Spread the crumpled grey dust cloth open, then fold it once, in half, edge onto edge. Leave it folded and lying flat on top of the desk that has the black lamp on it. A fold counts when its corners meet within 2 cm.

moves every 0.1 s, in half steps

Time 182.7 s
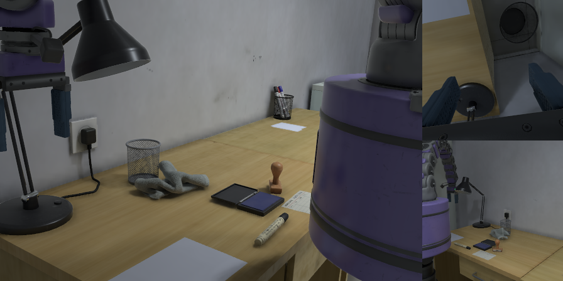C516 R438550403500600500442500419094e480444406

R503496499500500500496
R509496496
R519496490500500500489
R538496475
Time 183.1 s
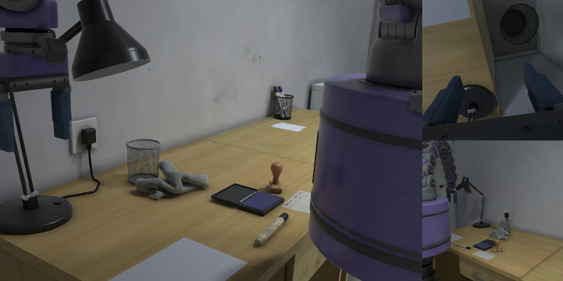C516 R441550401500600500442500419080e481443405

R558496458500500500486
R579496455
R597500465500498500488
R603498484500496500500
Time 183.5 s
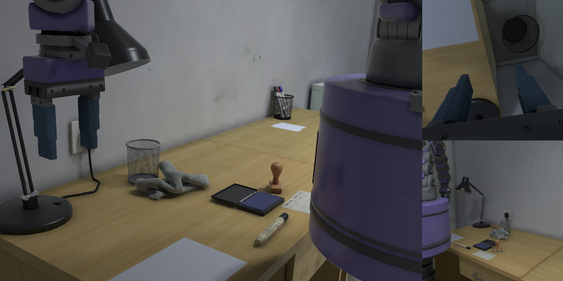C516 R458550393499600500443500418059e489438397

R607502501501496498492
R604502520500496500500
R602504533500494500495
R597506548501494498500
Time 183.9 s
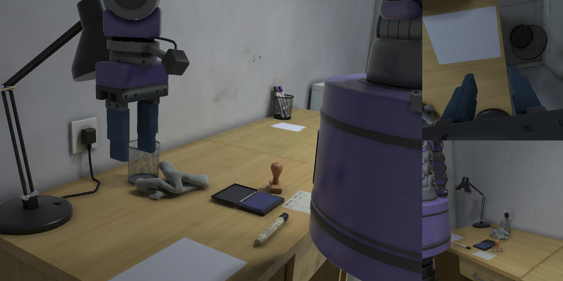C516 R481552398499600500446500416046e500433398

R589510562499494497495
R582512572499494497500
R571510580500494500494
R563512587501494498500
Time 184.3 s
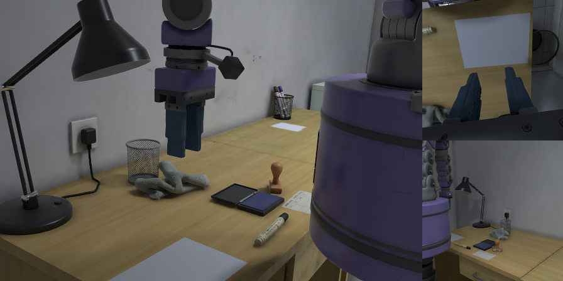C516 R497555413499600499450499414035e507433412

R556516592501494498500
R547520596501492498500
R536522600502492501500
R528526602502492501500
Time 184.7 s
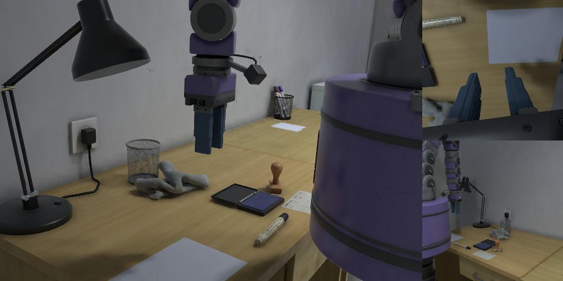C516 R506560434500600499454499411035e509437432

R521528603501494498500
R514528604501494498500
R511526605502494501500
R511528605502492501500
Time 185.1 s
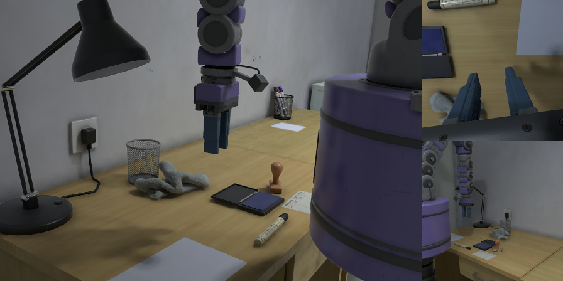C516 R509566455500600499459499409035e512443453

R510528607502492501500
R506530607502492501500
R499530606503494499500
R490532605503494499500
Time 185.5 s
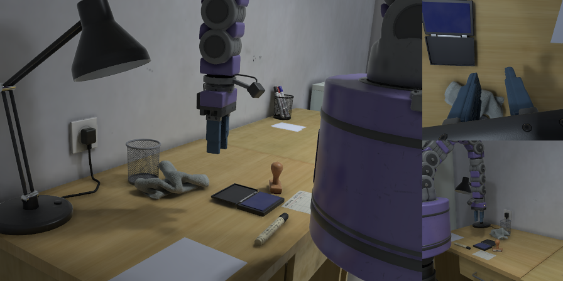C516 R509573477500600499464499407035e516450474

R482534604502492501497
R479536602502492501500
R474532603504494502497
R475534600504492500500
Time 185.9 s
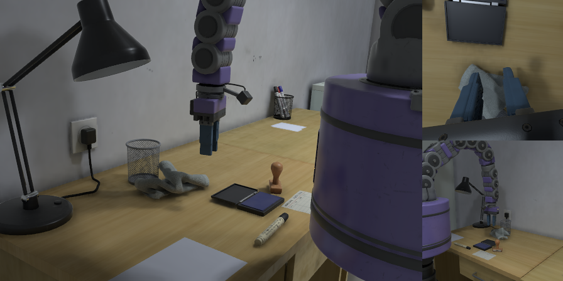C516 R504581499500600499469499405030e520460490

R474534602504492500500
R478534599503494499500
R479530593503494499500
R485524573
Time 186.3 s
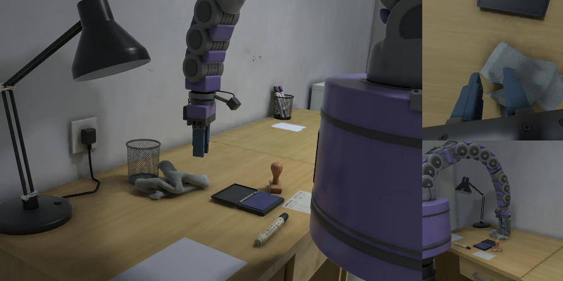C516 R499588518500600498474498403030e520472499

R488514550504496500497
R495506527504498500497
R500500509
R500496504502500501500
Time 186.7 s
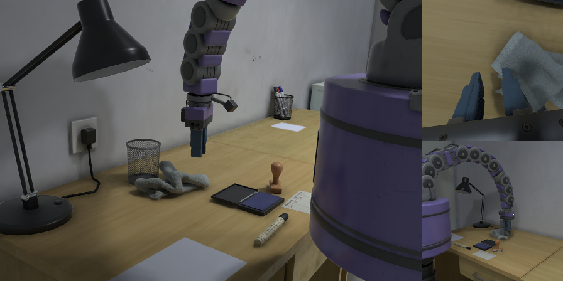C516 R498590523500600500475500403027e518476500

hold
hold
R501496498
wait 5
R504494497
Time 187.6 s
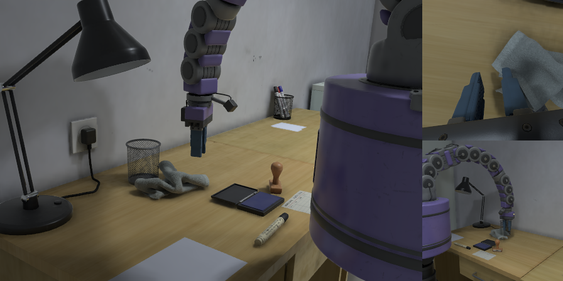C516 R498590523500600500475500403027e518476500

hold
hold
hold
R501508498
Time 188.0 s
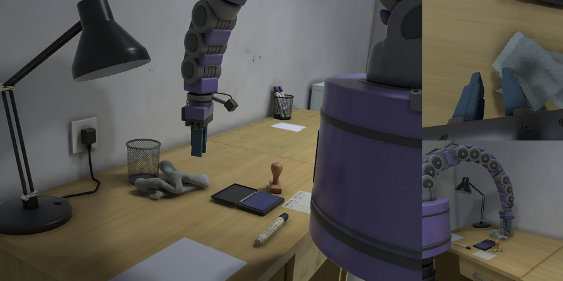C516 R498589523500600500475500403027e518475500

R499520497
R496540498
R497556501
R497556501
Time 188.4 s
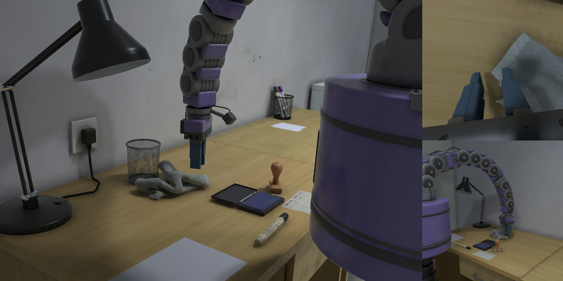C516 R497600524500600500475500403027e515483500

R498544499
R500532496
R502522496
R500510500
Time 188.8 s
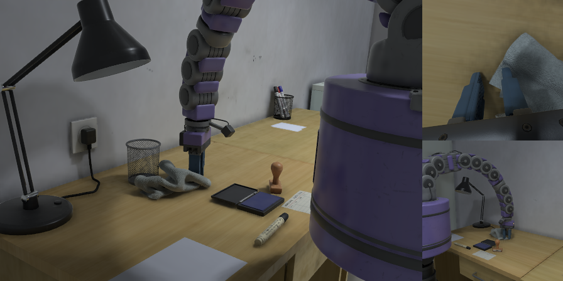C516 R497606523500600500475500403027e513491499

R502502501500500500473
hold
hold
hold
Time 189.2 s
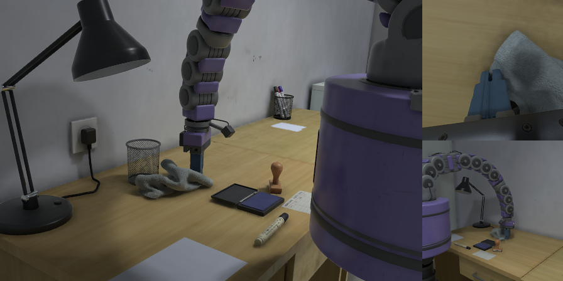C516 R497606523500600499475499403000e513491499

R501502503
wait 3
R502500501
hold
hold
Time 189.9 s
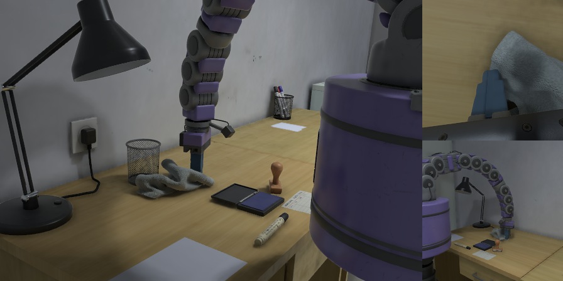C516 R497607523500600499475499403000e513492499

R501494503502500501510
R502486505502500501517
R503478506
R504472505500500500515
